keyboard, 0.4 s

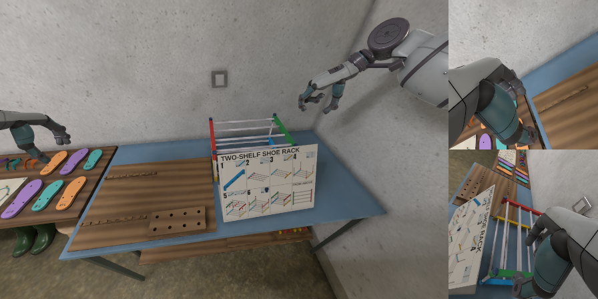R 349 300 539, 0 100 0, -98 0 21, 38, tips 23 18 143, 23 98 144, 9 54 93. L -570 354 378, 3 100 -2, 13 -3 -99, 70, tips 21 -13 153, 30 -103 154, 6 -103 155. Base. Head -7 43. Camera 689, 0 69 73, 100 0 0

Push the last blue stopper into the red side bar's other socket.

esc
